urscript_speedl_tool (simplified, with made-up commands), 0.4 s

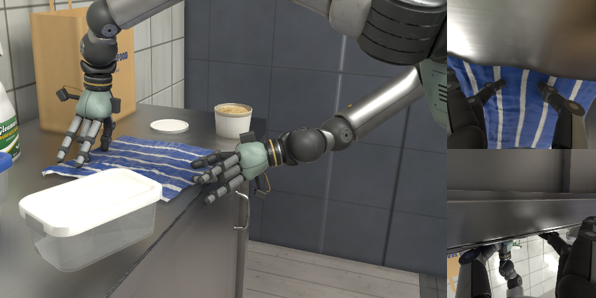R -39 412 979, -96 26 -7, 7 1 -100, 55, tips 0 -38 145, 23 101 131, 0 35 147, -23 101 131. L -277 405 1065, -9 100 3, 31 0 95, 55, tips 0 37 145, 23 -103 129, 0 -36 146, -23 -103 129. Camera 423, 1 35 94, 100 -3 0

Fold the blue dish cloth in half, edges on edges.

right: speedl(in_tool([0.002, -0.001, 0.001, 0.00, 0.00, 0.00]), a=5)
right: rq_move(181)
right: set_thumb([0.000, 0.013, -0.001])
right: set_index([0.000, -0.002, 0.002])
right: set_middle([0.000, -0.013, 0.001])
right: set_ring([0.000, -0.002, 0.002])
left: speedl(in_tool([0.000, 0.001, 0.001, 0.00, 0.00, 0.00]), a=5)
left: rq_move(178)
left: set_thumb([0.000, -0.013, -0.001])
left: set_index([0.000, 0.000, 0.000])
left: set_middle([0.000, 0.012, -0.001])
left: set_ring([0.000, 0.000, 0.000])
